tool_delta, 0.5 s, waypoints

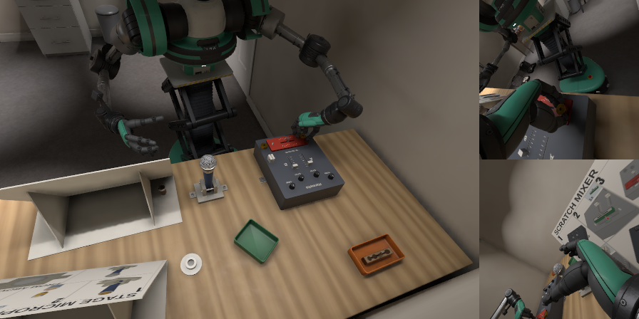R -208 531 554, 99 -16 3, 3 0 -100, 96, tips 15 -12 123, 21 106 124, 4 106 125, -13 107 122, -28 104 102. L 295 645 692, -1 100 -1, 84 0 -55, 21, tips 16 -29 124, 24 -65 125, 6 -64 125, -11 -43 56, -22 -42 51. Base. Camera 744, 6 76 65, 100 -8 0

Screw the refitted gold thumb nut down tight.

R500500500 L501500501499500424512t499505500i500494500m500493500r500502504l501502505 B500500501
